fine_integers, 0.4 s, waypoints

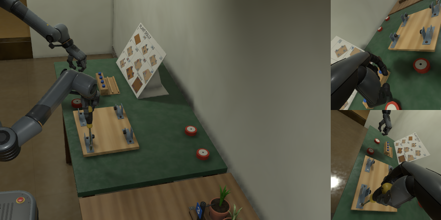R 529 -137 1042, 0 -2 -100, 27 96 -2, 24, tips 20 27 126, 25 67 126, 6 68 122, -14 43 56. L 495 373 945, 1 1 -100, -86 50 0, 8, tips 17 -29 107, 25 -64 109, 6 -44 75, -13 -40 67. Base. Camera 485 -1478 2022, 22 78 -58, 97 -20 9
52885,-13657,104158,-4291,-31109,356,2378,1960,2683,12560,2526,6661,12578,560,6760,12162,-1360,4328,5612,49507,37261,94542,-15597,27149,46,811,1685,-2900,10742,2545,-6351,10929,560,-4373,7490,-1310,-4017,6680,0,0,0

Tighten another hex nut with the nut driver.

52983,-13919,103450,5388,-30977,343,870,2498,6868,10759,2332,4325,11710,560,4874,11264,-1350,4332,5605,49494,37294,94534,-15598,27150,45,828,1678,-2908,10740,2570,-6354,10925,560,-4396,7480,-1314,-4016,6690,-3,0,4
